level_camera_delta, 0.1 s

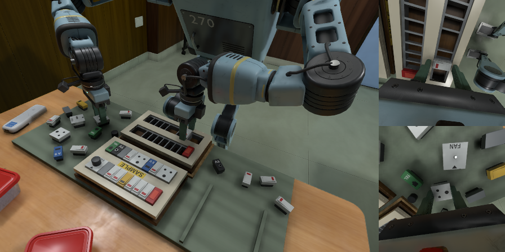R -274 469 606, 0 100 0, -65 0 76, 42. L 34 448 532, 0 100 0, 47 0 88, 52. Base. Camera 519, 6 62 78, 100 -9 0

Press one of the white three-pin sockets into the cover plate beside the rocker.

R500500500500500500489 L500498500500499500505 B500500500
